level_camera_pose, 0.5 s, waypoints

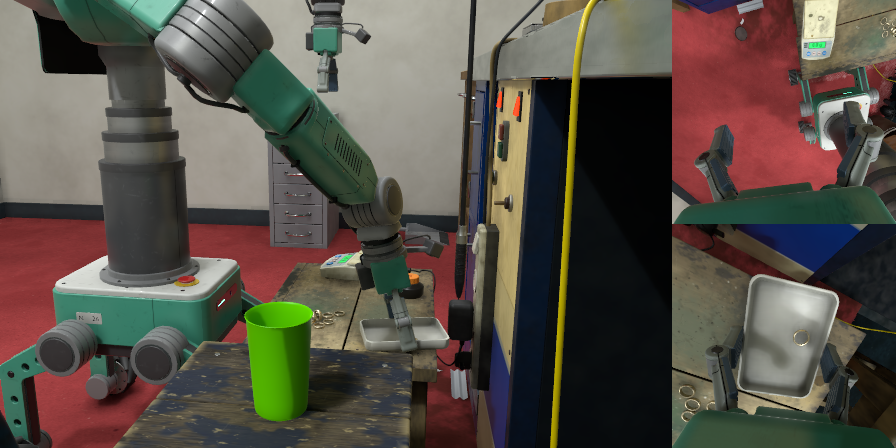R 105 386 872, 24 97 2, 8 0 -100, 88. L -17 24 1344, 0 100 0, -16 0 -99, 116. Camera 779, 0 23 97, 100 0 0
R526597468524597502508500400088 L496506586500600500484500401116

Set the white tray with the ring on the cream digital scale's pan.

R526584470524597502508500400084
